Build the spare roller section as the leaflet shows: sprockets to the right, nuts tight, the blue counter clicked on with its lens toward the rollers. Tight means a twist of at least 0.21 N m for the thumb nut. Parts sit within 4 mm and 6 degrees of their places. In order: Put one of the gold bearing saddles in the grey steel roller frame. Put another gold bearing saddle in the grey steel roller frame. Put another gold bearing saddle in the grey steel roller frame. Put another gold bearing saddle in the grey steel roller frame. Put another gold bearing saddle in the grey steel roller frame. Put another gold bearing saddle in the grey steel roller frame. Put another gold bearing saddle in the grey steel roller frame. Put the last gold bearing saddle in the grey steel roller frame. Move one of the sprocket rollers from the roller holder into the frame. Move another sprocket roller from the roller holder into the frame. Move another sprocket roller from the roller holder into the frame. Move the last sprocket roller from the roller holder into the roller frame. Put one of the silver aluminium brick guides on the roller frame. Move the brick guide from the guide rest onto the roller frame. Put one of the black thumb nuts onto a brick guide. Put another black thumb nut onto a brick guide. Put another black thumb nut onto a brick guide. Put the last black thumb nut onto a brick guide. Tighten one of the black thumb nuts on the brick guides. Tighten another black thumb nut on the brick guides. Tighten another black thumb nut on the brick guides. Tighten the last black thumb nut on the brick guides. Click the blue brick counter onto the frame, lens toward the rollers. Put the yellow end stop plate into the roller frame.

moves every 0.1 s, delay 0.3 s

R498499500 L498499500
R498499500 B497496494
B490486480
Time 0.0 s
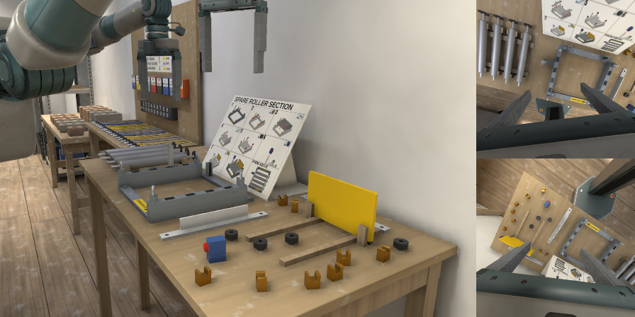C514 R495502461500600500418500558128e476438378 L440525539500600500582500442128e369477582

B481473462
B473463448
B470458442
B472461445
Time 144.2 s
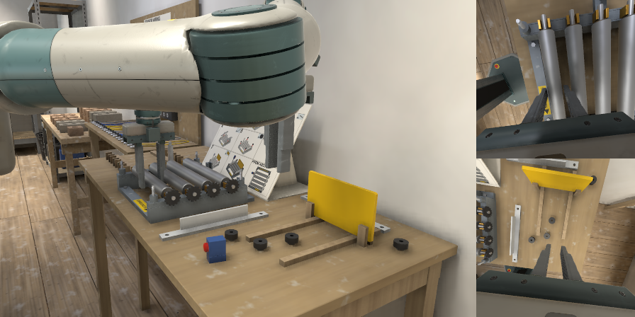C514 R518547422499600500552501415025e501498341 L440581498500600500585500552043e389503565

hold
R490504510 L499486500
R482511520 L499472501
R470519533500501500500 L495454505e493468505
R463524542 L489446511
R457527548 L477451524
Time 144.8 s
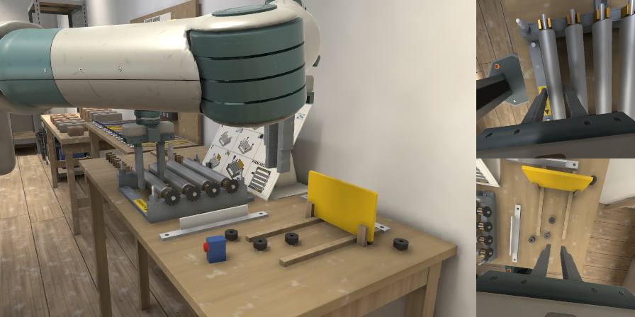C514 R517547423500600501553501415025e502499342 L439579498500600500585500552043e389501565

R456529550500501499500 L466463536
R455530550e516513552 L457477546
R456529550e514514555 L453484550
R456529548500501500500e512515556 L452488551
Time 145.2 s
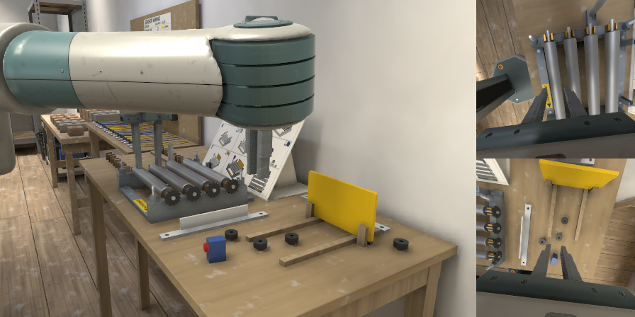C514 R508554435500600500552500414025e505501351 L437565501500600501585499552043e385492568

R460530545e509517556 L451489551500500500500
R469531533 L452489551
R480529521 L451489551
R490523509 L452489551e425499512
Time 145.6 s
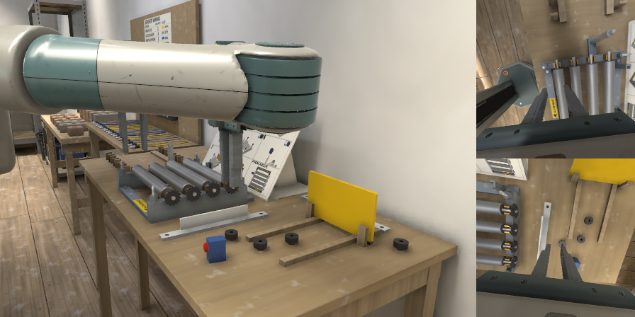C514 R494564451501600500551499414025e510505368 L423559517500600500585499552043e365489578

R495517503 L452489551e424501508
R498511501 L452490551e426500503
R499506500 L451490551
R500503500 L452490551
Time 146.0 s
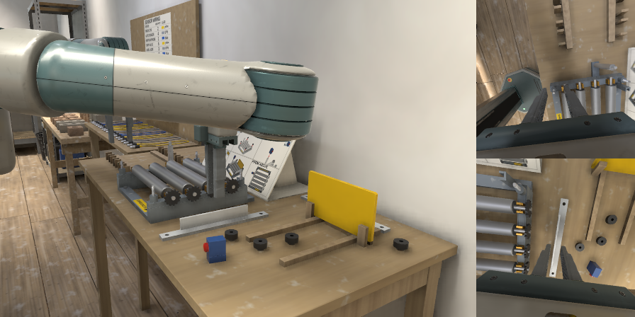C514 R486575460500600499550499414025e512511380 L406555536501600500585499552043e333488585

R500501499 L452489551
L452489551
L452489551
L452490551
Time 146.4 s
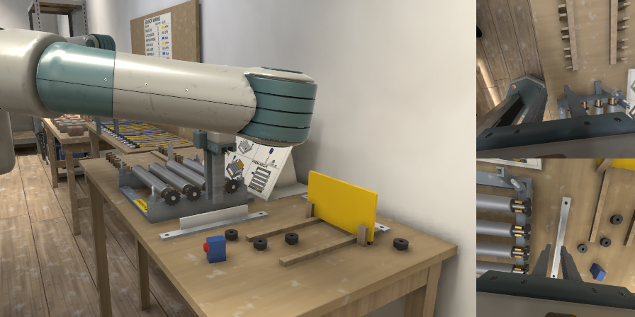C514 R485577460500600500550500414025e511512379 L391552553501600500585499552043e309490585

L454490550e452503484
L460492543
L468493533
L480495520
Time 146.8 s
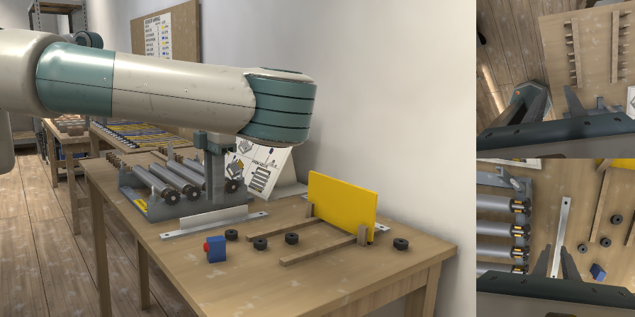C514 R485577460500600500550500414025e511512379 L375549570501600500585499552043e289492580

hold
hold
hold
hold
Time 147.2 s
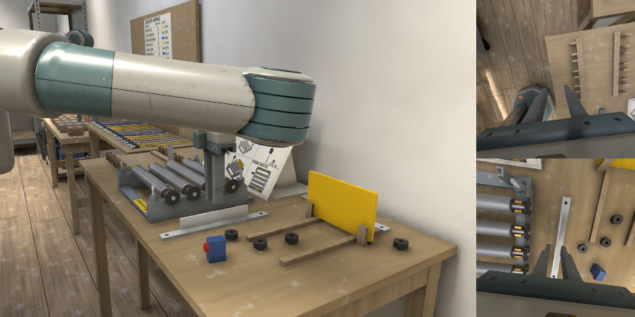C514 R485577460500600500550500414025e511512379 L366547581501600500585500552043e281493577

hold
hold
R500499498 L501499498
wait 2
L500498498
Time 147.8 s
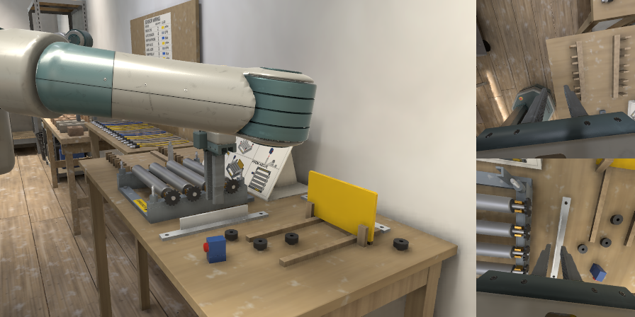C514 R485577460500600500550500414025e511512379 L365547581500600500585500552043e281493577

hold
hold
R500510498
R501520497501501500500
R501526497
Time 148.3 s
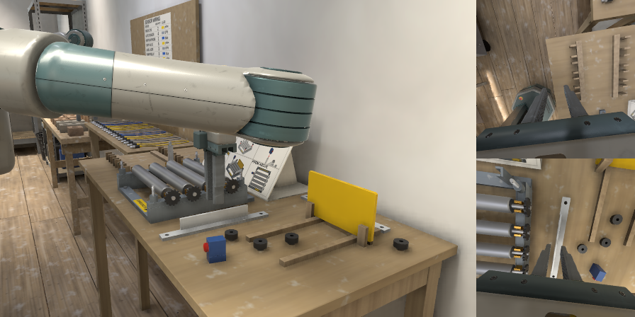C514 R486577460500600500550500414025e511512379 L366546581500600500585500552043e281492577

R501525498
R500519499
R499513499
R499508499
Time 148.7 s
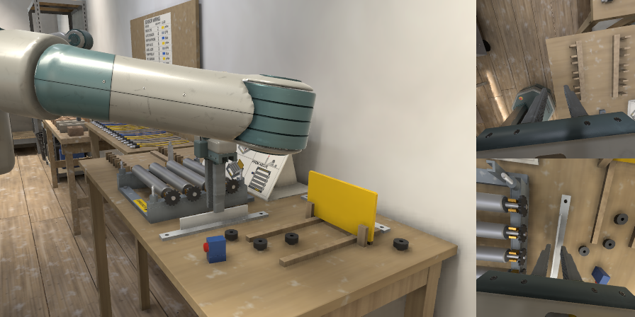C514 R486584459500600500550500413025e511516378 L366546581500600500585500552043e282492577

hold
R500502499
hold
R500500499500500500474
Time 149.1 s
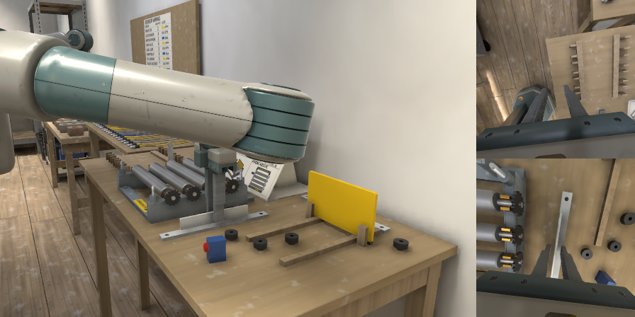C514 R486588459500600500550500413025e510518378 L366546581500600500585500552043e282492577

hold
hold
hold
hold
